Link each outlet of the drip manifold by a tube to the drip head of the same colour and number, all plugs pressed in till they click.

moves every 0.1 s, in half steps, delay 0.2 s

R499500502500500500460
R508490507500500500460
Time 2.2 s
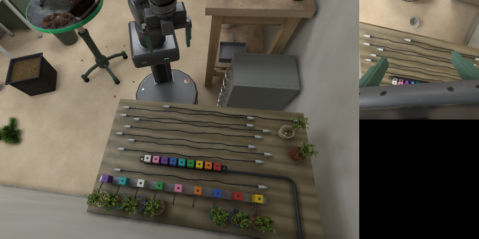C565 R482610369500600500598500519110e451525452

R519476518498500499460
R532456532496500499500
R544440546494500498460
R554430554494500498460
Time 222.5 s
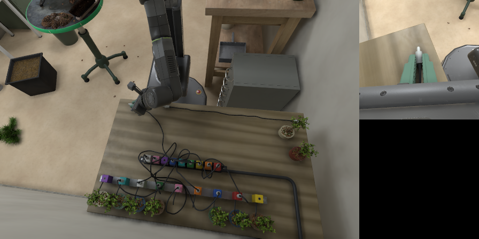C565 R430683357434571525536500593010e468587414

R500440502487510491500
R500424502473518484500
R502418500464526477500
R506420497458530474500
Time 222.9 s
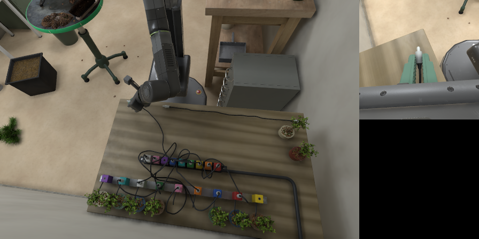C565 R430674357439575524541505591011e467585420

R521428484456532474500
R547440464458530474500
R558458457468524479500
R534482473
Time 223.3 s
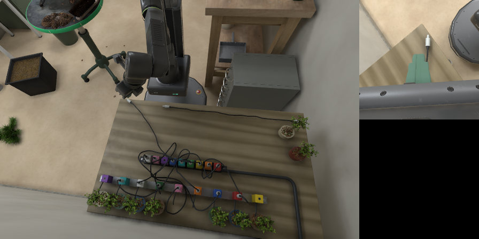C565 R434658354458591508563522575000e463583437

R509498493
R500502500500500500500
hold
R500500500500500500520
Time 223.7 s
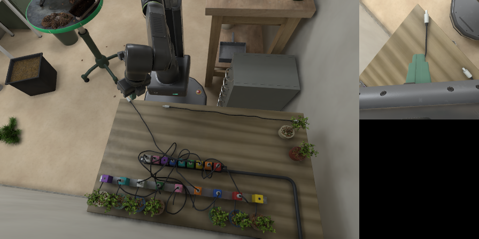C565 R440654350465594502570525567000e463583439

R494502505508502499500
R483504513520506496500
R470512520533508493500
R460524527541510491500
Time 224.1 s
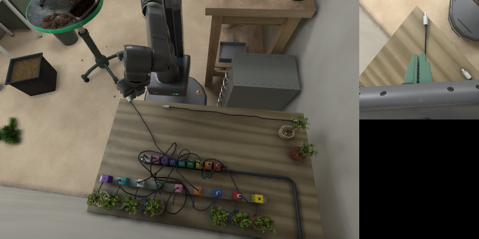C565 R440654350465594504570523567001e463583438

R466534527535510493500
R478536518518506496500
R491526511
R497512506
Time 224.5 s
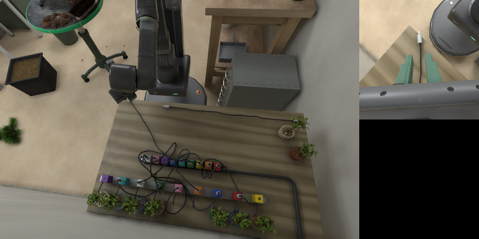C565 R432660355473591532576500565020e463584425

hold
hold
hold
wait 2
R500500500
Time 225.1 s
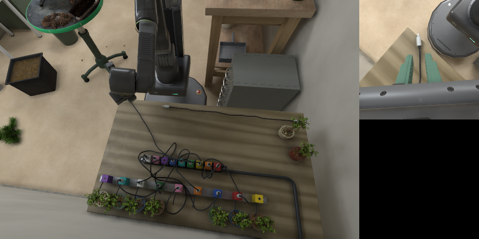C565 R431663356473591532576500565020e463584424

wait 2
R500502502502500502500
R495514508509500509500
R491528513519500518500
R484546521530498527500
R478560526535498531500
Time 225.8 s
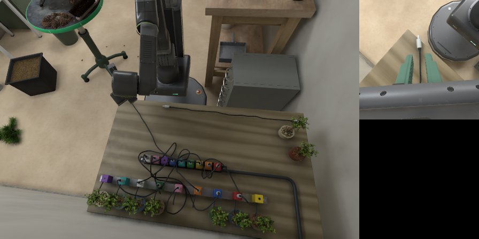C565 R431664357470589535576500565020e463585422

R476564528526498524500
R480560524511500511500
R487546517
R493530507500500500500
